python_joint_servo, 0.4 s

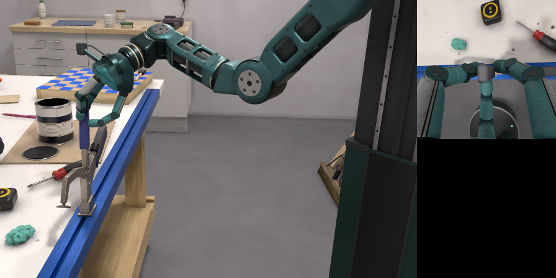R joints 77 34 74 66 -82 89, 360 -518 1093, 51 -29 -81, -86 -26 -44, 18, tips 0 -16 150, 17 10 153, -15 9 151. Torso joints 831. Camera 870 417 1440, -64 -68 -36, -73 68 2
arm.servo_j([1.353, 0.595, 1.288, 1.154, -1.431, 1.549])
arm.gripper.move(0.018)
arm.move_thumb(0.000, -0.016, 0.150)
arm.move_index(0.017, 0.010, 0.153)
arm.move_middle(-0.015, 0.009, 0.151)
torso.move(0.831)

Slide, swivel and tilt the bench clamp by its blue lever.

arm.servo_j([1.176, 0.471, 1.503, 1.069, -1.325, 1.704])
arm.gripper.move(0.003)
arm.move_thumb(0.000, 0.001, 0.140)
arm.move_index(-0.014, -0.008, 0.131)
arm.move_middle(0.009, -0.006, 0.133)
